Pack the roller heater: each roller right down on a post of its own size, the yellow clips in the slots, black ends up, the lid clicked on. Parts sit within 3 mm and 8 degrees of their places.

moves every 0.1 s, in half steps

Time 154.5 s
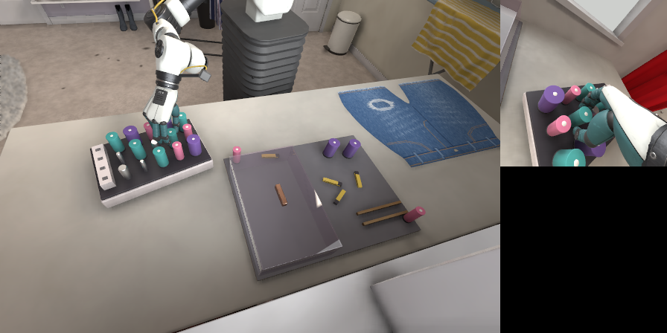C555 R449633367500600496468496405038t515521624i524575626m506573625r490541560l479539554e430600469

R500480503i500498500m500500501r500498504l500500502
R500456503m500499500l501500502
R513438500499506502500t500502500i500501500r500501504l501500504
R534430497500514500500t500510499i500496500m500496499r500501501l501500502
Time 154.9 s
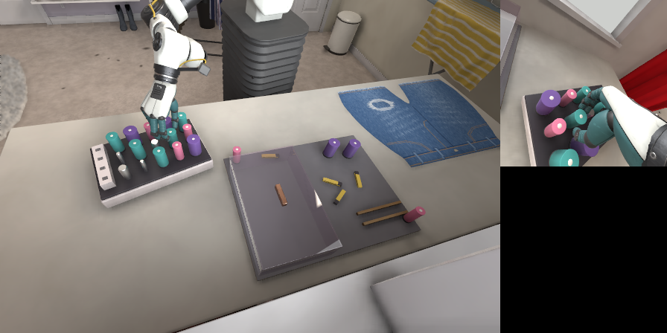C555 R449627367500600496466496406037t515521624i524573625m506573625r490540564l479539558e429597468

R561444494500522500500t500502500i500498500m500498500r500501501l500500502
R577466493503530500500t501509499i499493499m500494499r500500499l500500499
R589486492503534500500t500496501i500501500m500501501r500500501l500500501
R597494491503538500500i500501500
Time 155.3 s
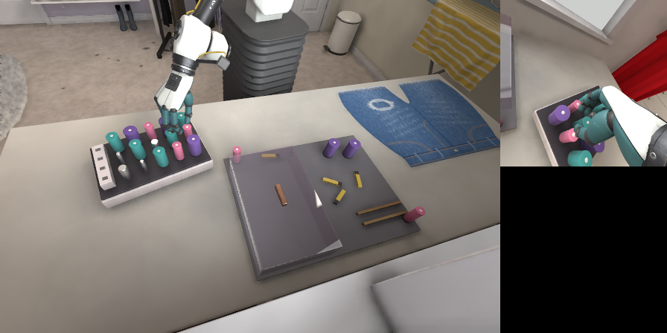C555 R462620366500600497450497413026t516528623i523569625m506569625r490540565l479539558e455614456

R606498490503542500500
R611510490503544500500m500501500
R615522488503546500500
R610540489504544501500
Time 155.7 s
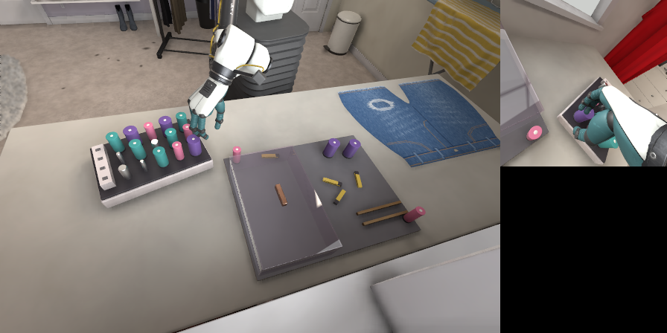C555 R482622363500600498428499430033t515523624i523571625m506571625r490540566l479539560e488617448

R604550489503540500500
R577550493502530501500
R549542498500520500500
R521524500
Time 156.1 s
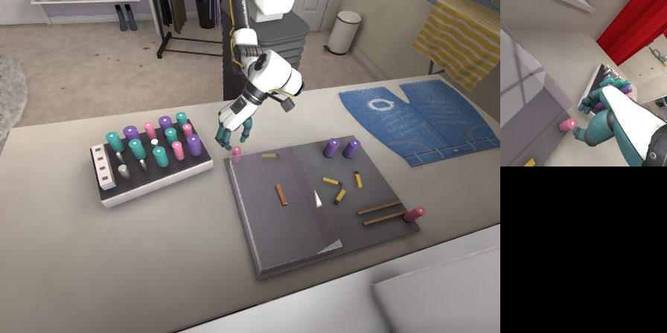C555 R498631361500600500415500447034t515523624i523571625m506571625r490540566l479539560e505615447

hold
R502498501
hold
hold
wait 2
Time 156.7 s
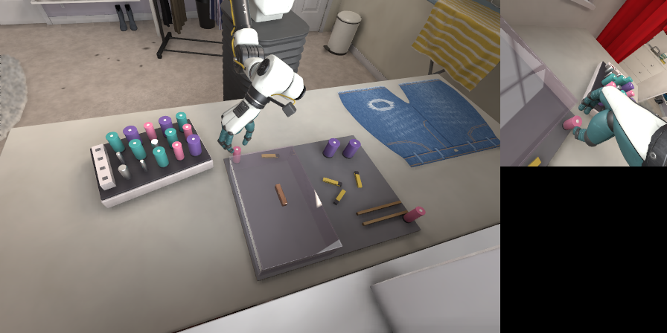C555 R499633361500600500414500448034t515523624i523571625m506571625r490540566l479539560e506615447

R499520504
R499542504
R499556504
R502544501t500505500i500495500m500494500
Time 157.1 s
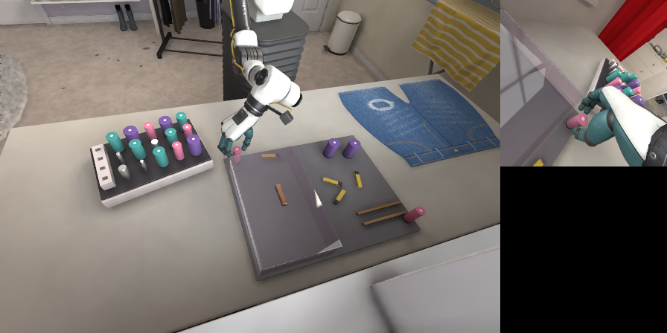C555 R499641361500600500415500448033t515523624i523571625m506571625r490540566l479539560e505617449

R502528504i500490500m500490500
R502510504t500505500m500495500
R500500503t500504500i500495500m500495500
Rt500501500i500498500
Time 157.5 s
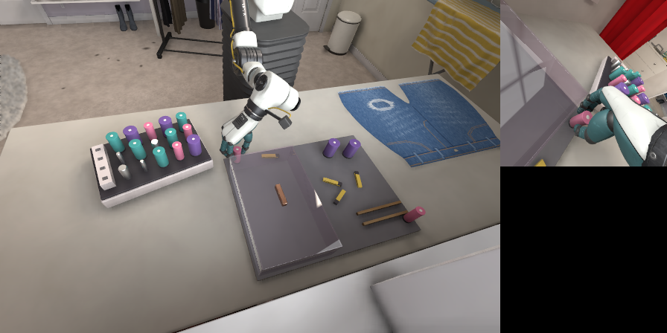C555 R499644361500600500415500448020t515527625i524562625m506564626r490540566l479539560e505619450

Rt501514496i499494498m500492497r500500499l500500499
Rt503527490i498487495m499487494r500500497l500500497
Rt503532486i498485494m499485492l501500497
R500482503t502527489i498487495m499487494r500500497
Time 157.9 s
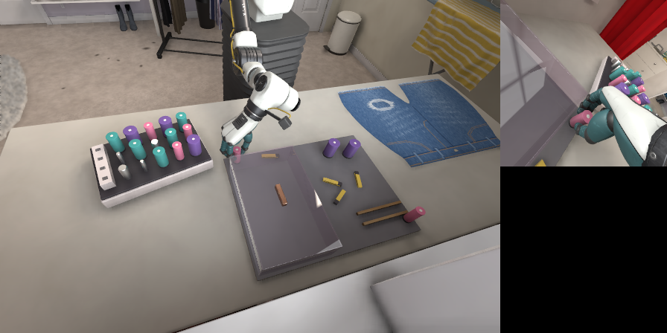C555 R499644361500600500415500448016t516531624i524561625m505562625r490540563l479539557e505619450

R497458503t502526490i498486495m500486494r500500497l501501497
R483430498499496502500t502524491i498487495m500487494
R460410495499490502500t502523492i498488496m500488495r500500497
R438402492500484500500t501521493i498489496m500489495r500500497l500500498
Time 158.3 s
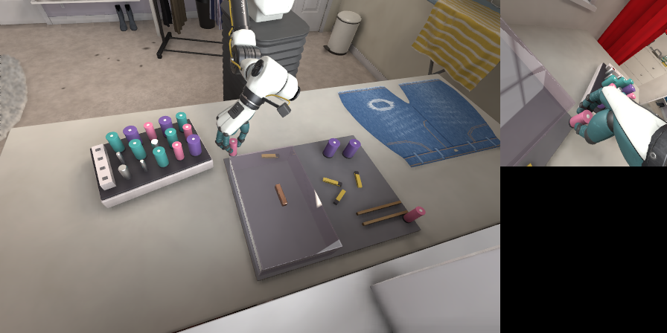C555 R494632360500600500417499445016t516530624i524561625m506562625r490540560l479540554e503616448

R424402490500482500500t501519494i498490497m500490496l500500498
R420406489500482500500t501518494r500501497l500500498
R420408489500480500500t501517495i498491498m500491497l500501498
R413426488500478500500t501516495i498492497
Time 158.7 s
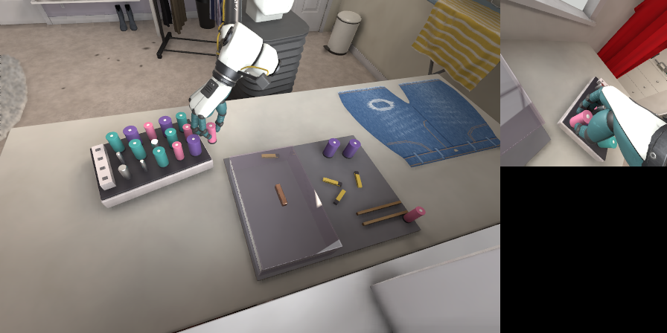C555 R479614358500600500424500435017t516530624i524561625m506562625r491541557l479541552e492610442

R401456486500476500500r499501499
R387484485500472500500t501515495m499492496l500501499
R382494484500472500500t501515496i498493498r499501499
R378494482499470502500t501516495i498492497m500491496r500502499
